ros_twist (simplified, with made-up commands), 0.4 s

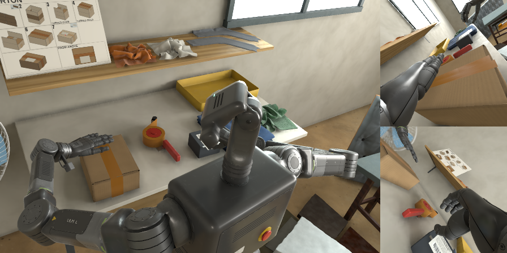R 414 -311 945, 70 15 -70, 56 49 67, 39, tips 15 20 125, 21 74 125, 4 74 125, -12 74 121, -27 76 109. L 584 119 913, 8 -41 -91, -18 89 -42, 30, tips 56 -104 74, 27 -143 97, 4 -153 102, -17 -142 101, -40 -123 85. Base. Camera -330 449 1805, 60 -53 -60, -60 -79 10

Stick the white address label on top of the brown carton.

right_twist: {linear: {x: -0.055, y: -0.052, z: -0.026}, angular: {x: 0.24, y: -0.29, z: -0.42}}
right_gripper: {position: 0.039}
right_thumb: {thumb_x: 0.000, thumb_y: 0.000, thumb_z: 0.000}
right_index: {index_x: 0.000, index_y: 0.000, index_z: 0.000}
right_middle: {middle_x: 0.000, middle_y: 0.000, middle_z: 0.000}
right_ring: {ring_x: 0.000, ring_y: 0.000, ring_z: 0.000}
right_little: {little_x: 0.000, little_y: 0.000, little_z: 0.000}
left_twist: {linear: {x: -0.001, y: 0.000, z: 0.001}, angular: {x: 0.00, y: 0.00, z: 0.00}}
left_gripper: {position: 0.030}
left_thumb: {thumb_x: 0.000, thumb_y: 0.000, thumb_z: 0.000}
left_index: {index_x: 0.000, index_y: 0.000, index_z: 0.000}
left_middle: {middle_x: 0.000, middle_y: 0.000, middle_z: 0.000}
left_ring: {ring_x: 0.000, ring_y: 0.000, ring_z: 0.000}
left_little: {little_x: 0.000, little_y: 0.000, little_z: 0.000}
cmd_vel: {linear: {x: 0.000, y: 0.000}, angular: {z: 0.000}}
